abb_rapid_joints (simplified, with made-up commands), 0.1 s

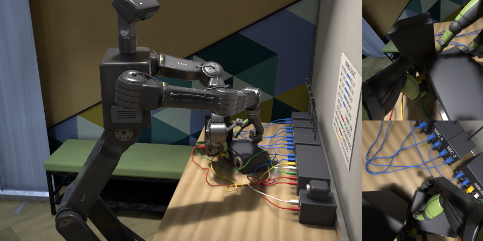R joints 79 -8 -97 51 -95 66 -123, 497 145 86, -51 14 -85, 86 16 -48, 70, tips 15 5 124, 24 89 125, 6 89 125, -10 41 66, -21 39 60. L joints 81 1 -123 91 -103 103 32, 403 98 32, 36 17 -92, 31 -95 -5, 7, tips 19 -32 107, 18 -63 109, 6 -45 62, -10 -43 56, -22 -42 50. Torso joints 461. Base. Camera 120 -1507 794, 6 94 -35, 100 -6 0
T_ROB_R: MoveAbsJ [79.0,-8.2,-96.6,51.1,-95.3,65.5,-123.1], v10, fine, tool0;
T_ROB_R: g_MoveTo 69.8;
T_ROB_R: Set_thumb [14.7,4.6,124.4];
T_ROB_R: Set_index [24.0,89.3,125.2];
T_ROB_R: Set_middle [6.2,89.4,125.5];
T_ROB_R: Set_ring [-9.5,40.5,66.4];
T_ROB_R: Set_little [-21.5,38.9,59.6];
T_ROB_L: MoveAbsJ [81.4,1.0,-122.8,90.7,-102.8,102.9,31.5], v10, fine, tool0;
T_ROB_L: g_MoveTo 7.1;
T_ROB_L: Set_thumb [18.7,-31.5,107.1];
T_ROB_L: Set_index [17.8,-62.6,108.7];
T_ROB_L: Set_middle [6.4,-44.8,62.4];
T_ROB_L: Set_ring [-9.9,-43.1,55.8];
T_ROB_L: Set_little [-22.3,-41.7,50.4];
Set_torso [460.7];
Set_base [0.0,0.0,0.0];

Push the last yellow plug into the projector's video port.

T_ROB_R: MoveAbsJ [79.2,-8.0,-96.6,51.6,-95.3,65.6,-122.7], v20, fine, tool0;
T_ROB_R: Set_thumb [14.8,4.7,124.4];
T_ROB_R: Set_index [24.0,89.5,125.2];
T_ROB_R: Set_middle [6.2,89.6,125.5];
T_ROB_R: Set_ring [-9.6,40.6,65.7];
T_ROB_R: Set_little [-21.3,38.9,59.2];
T_ROB_L: MoveAbsJ [81.9,1.9,-122.2,90.6,-101.9,102.6,28.6], v40, fine, tool0;
T_ROB_L: g_MoveTo 0.0;
T_ROB_L: Set_thumb [21.5,-60.8,85.3];
T_ROB_L: Set_index [25.0,-32.5,83.9];
T_ROB_L: Set_middle [6.3,-44.8,62.3];
T_ROB_L: Set_ring [-10.0,-43.2,55.7];
T_ROB_L: Set_little [-22.0,-41.7,50.3];
Set_base [-0.1,0.1,0.0];
